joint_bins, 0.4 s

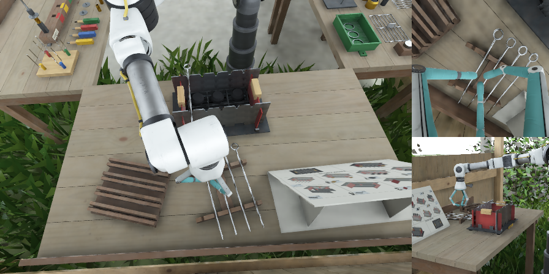R joints 78 52 -85 51 -93 81 97, 633 -465 73, -1 0 -100, 15 99 0, 16, tips 0 -15 168, 12 7 167, -12 7 168. Torso joints 392. Base. Camera 789 -513 697, -43 14 -89, 39 92 -4

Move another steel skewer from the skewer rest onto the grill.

128 127 128 126 128 128 127 23 128 128 128 128 128 128 128 128 128 128 128 128 128
